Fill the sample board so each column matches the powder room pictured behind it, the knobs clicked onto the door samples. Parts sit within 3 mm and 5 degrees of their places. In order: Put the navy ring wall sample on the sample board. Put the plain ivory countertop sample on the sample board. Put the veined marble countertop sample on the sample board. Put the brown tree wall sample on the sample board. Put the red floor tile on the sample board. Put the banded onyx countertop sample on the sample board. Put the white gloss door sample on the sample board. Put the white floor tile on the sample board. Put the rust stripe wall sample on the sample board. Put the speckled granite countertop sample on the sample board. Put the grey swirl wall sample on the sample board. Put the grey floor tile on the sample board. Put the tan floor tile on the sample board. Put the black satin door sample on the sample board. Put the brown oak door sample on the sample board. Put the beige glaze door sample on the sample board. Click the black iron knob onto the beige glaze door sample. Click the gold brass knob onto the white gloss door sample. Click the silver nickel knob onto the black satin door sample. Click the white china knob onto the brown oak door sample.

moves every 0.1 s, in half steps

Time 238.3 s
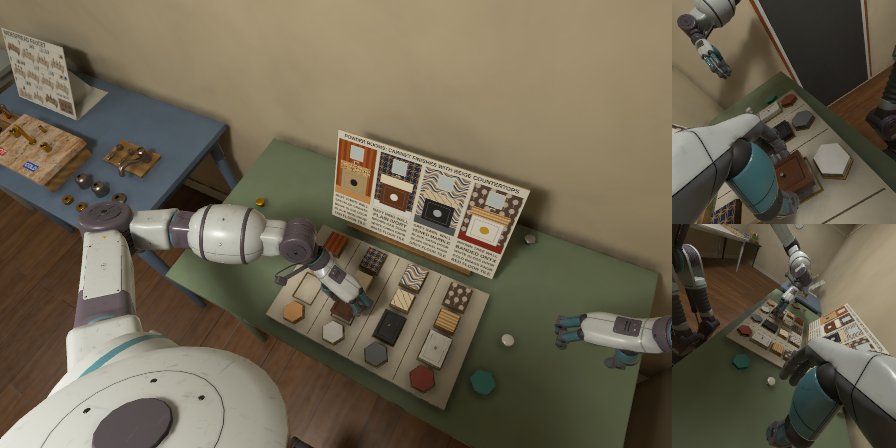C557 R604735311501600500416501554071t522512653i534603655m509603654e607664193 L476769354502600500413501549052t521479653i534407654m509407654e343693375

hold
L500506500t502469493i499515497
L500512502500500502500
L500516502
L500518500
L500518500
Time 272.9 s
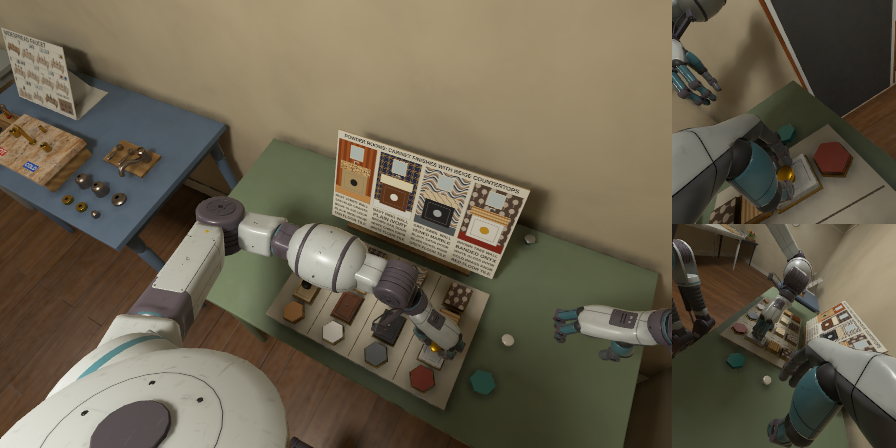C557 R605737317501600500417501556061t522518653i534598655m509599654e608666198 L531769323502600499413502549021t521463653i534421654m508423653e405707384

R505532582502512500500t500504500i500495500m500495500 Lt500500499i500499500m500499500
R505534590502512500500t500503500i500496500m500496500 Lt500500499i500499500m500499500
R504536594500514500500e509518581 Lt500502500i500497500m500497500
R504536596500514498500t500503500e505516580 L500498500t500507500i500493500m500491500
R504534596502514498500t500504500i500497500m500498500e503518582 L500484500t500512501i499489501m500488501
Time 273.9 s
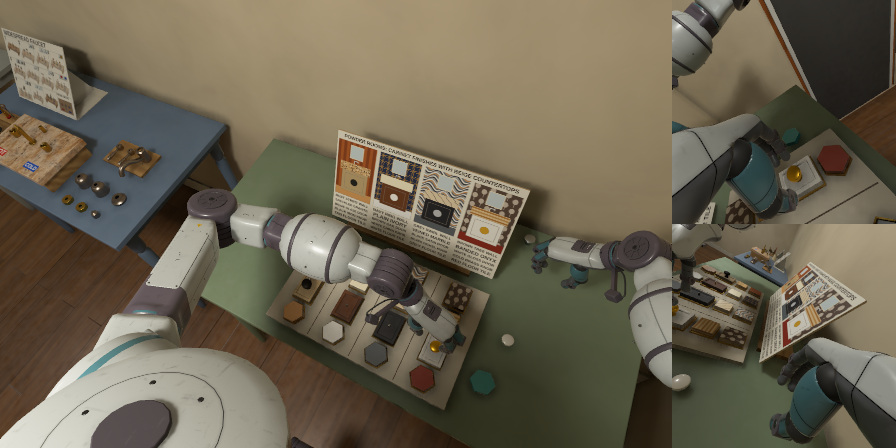C557 R606755366499600500434499575047t521524653i534591655m509591654e608677242 L528759326502600499413502549046t521476653i533409655m509409654e400701386

R502536596500514498500 L435450552
R504532598501514496500 L430444557500498502500
R504538596503514496500 L427446561
R505538592502514498500e465524589 L427446561e412452504
R506536582502512498500e463518585 L427444561e413450500
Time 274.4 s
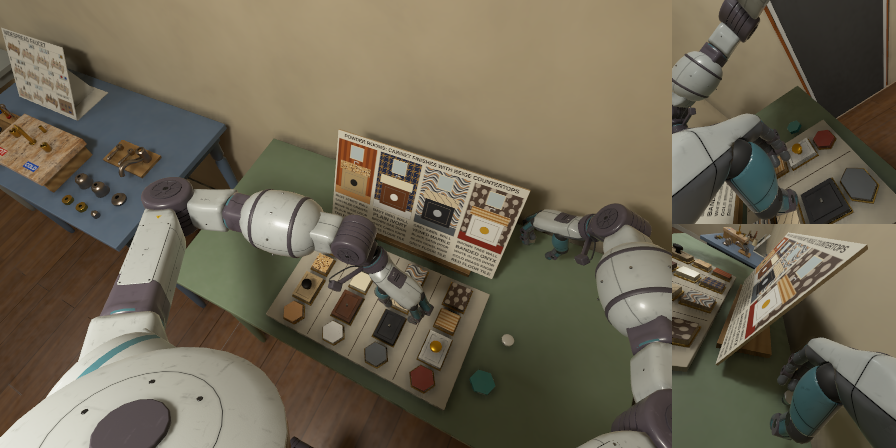C557 R607765392498600500444499583047t521525653i534591655m509592654e600684267 L509745341502600500413502549047t521476653i533409655m509409654e377689388

R504534572503510496500 L425446560500498502500e414454492
R502532549 L425446560e415458488
R501526529500504498500 L425444560e418462482
R502516511 L427444559e420462479
L427444559e423462477
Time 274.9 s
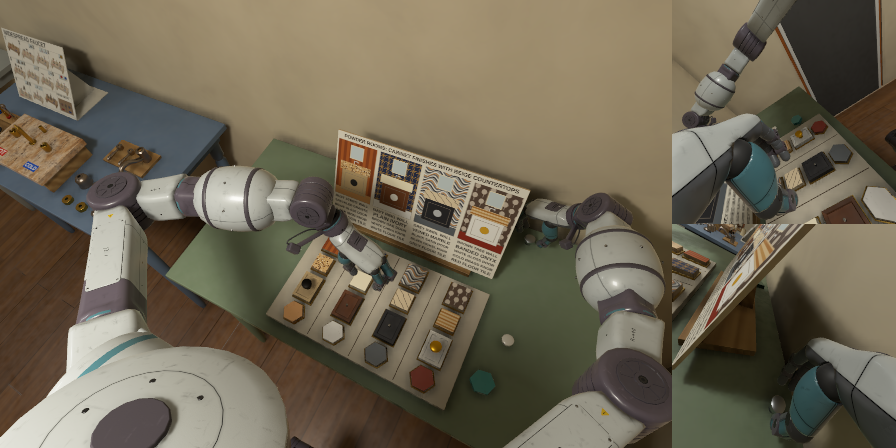C557 R607772403499600500448500585047t521525653i534591655m509592654e592688280 L489731357502600500412502548047t521476653i533409655m509409654e354678384

R502502498 L427446561500498502500e427464474
L427448561e432468472
L427444563e436468471
L425448562e440472470
L427444563500498502500e442474468
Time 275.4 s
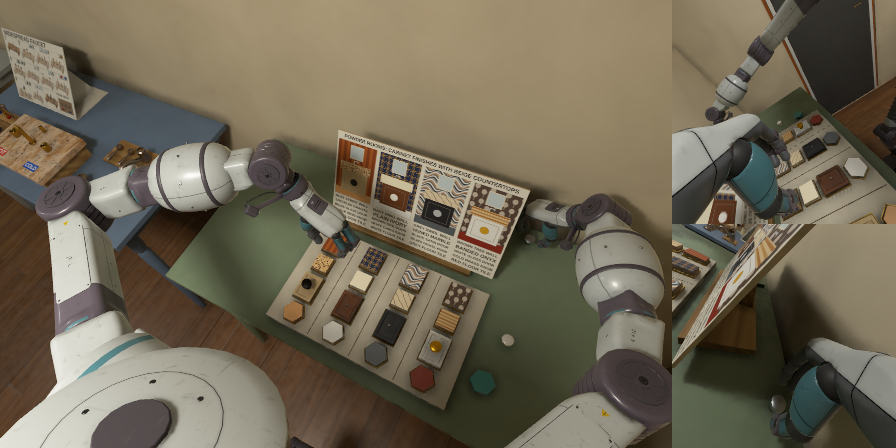C557 R607773403499600500448500585047t521525653i534591655m509592654e592688280 L469716373502600500412502547047t521476653i533409655m509409654e335670376

L427444561e448474469
L427446561e454476472
L425448560500498502500e460478473
L427444563e464480474
L427444563e469480477
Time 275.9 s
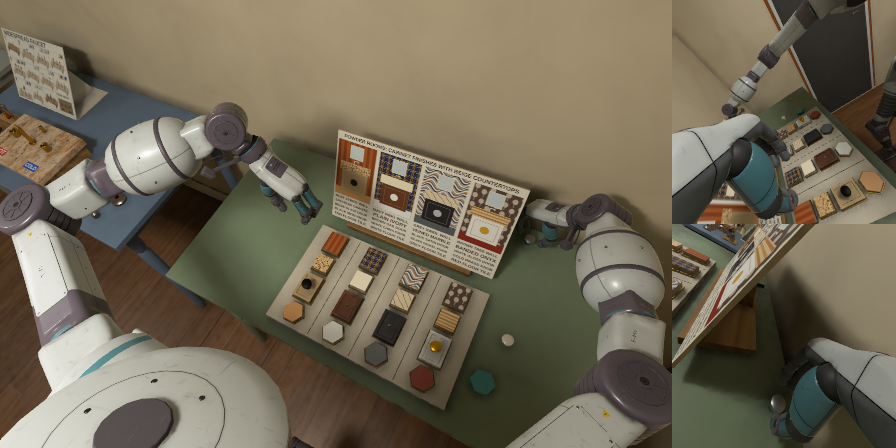C557 R608773403499600500448500586047t521525653i534591655m509592654e592688280 L450701389502600500411501545047t521476653i533409655m509409654e323664367

L425444562
L427446561500498502500
L434448558
L441456551
L455468539
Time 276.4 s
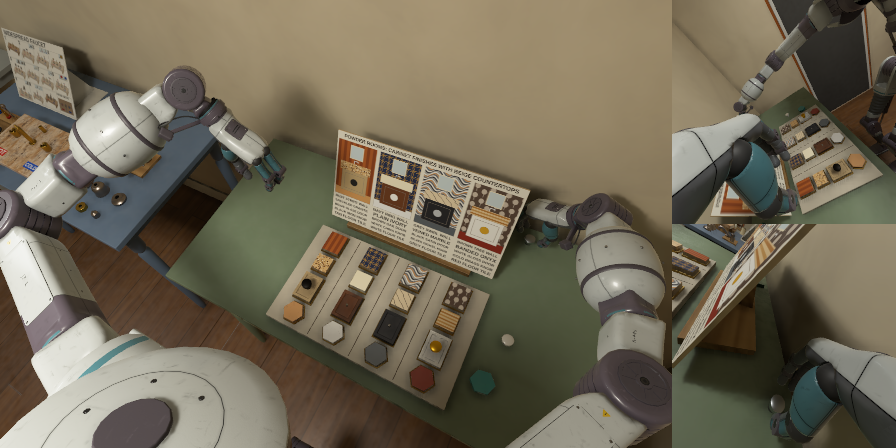C557 R607773403499600500448499586047t521525653i534591655m509592654e592688280 L431688404502600500410502544047t521476653i533409655m509409654e317660362

L469478527
L483488515
hold
L500500500500498502500
hold
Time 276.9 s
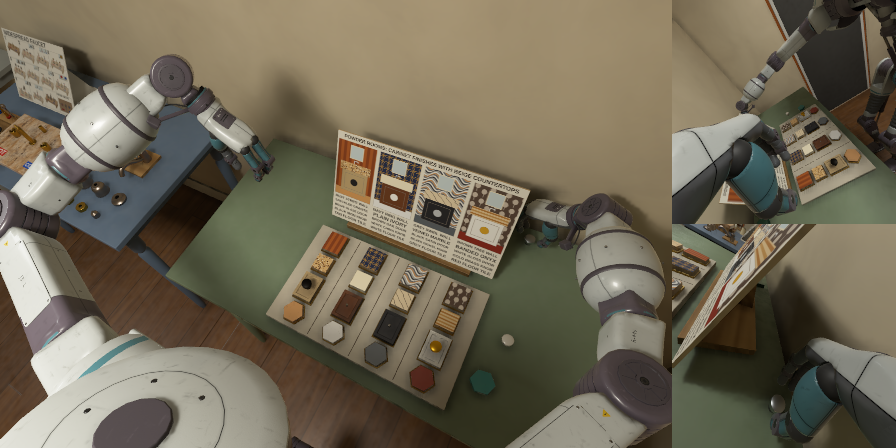C557 R607773403499600500448499586047t521525653i534591655m509592654e592688280 L427684408501600500410501544047t521476653i533409655m509409654e316660362

hold
R500510502
R500520502502500498500
R500526502
R502520500
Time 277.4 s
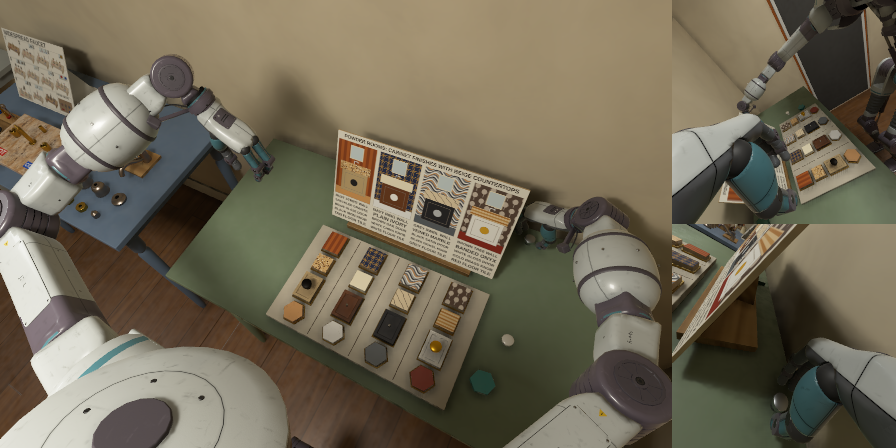C557 R607776404500600501448499586047t521525653i534591655m509592654e592691280 L427685408501600500410501544047t521476653i533409655m509409654e316660362

R500510500
hold
hold
hold
R500502500t500501500i500498500m500498500
R500504500t500505500i500494500m500495500
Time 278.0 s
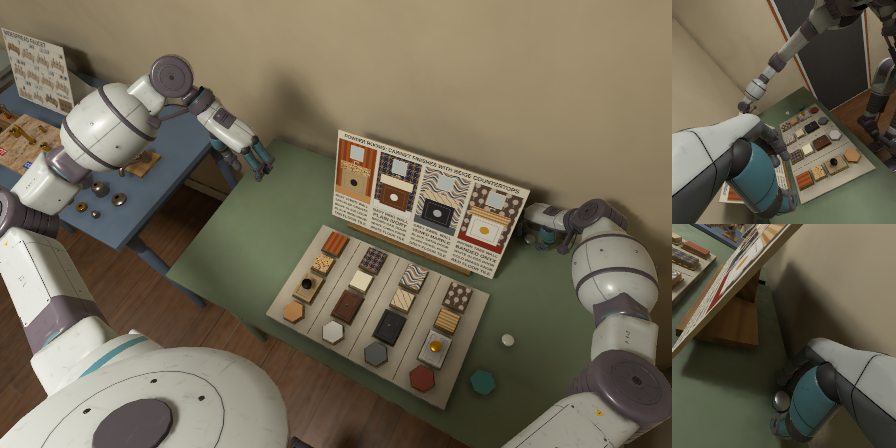C557 R608778404500600501448499586046t521525653i534591655m509591654e591691281 L427684408501600500410501544047t521476653i533409655m509409654e316660362

Rt500508500i500491500m500492500
Rt500510500i500489500m500490500
Rt500510500i500489500m500489500
Rt500510500i500494500m500495500
Rt500497500i500499500m500495500
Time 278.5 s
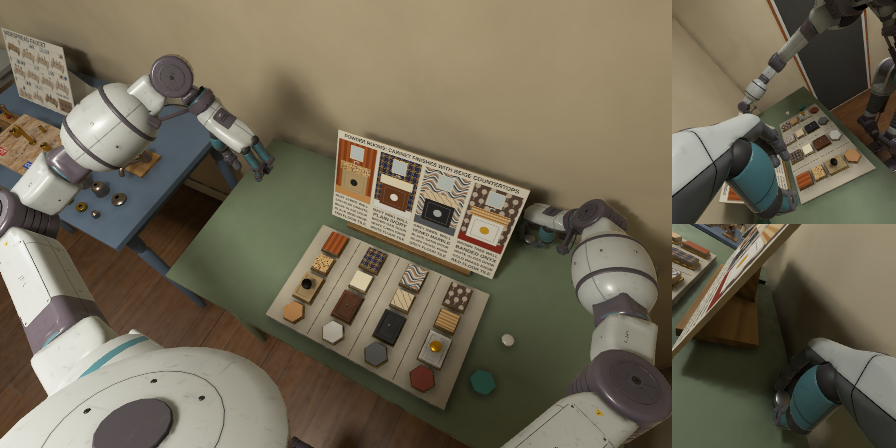C557 R607778404500600501448499586022t521536654i534578655m509578655e591691281 L427684408501600500410501544047t521476653i533409655m509409654e316660362

R500498500t501504498i499495498m500497498
R500486500t502517495i498489496m499492496
R500470498t503529491i498485495m499489495
R500452488t504532489i497484495m499488495
R501442472t504532488i497483494m499486494
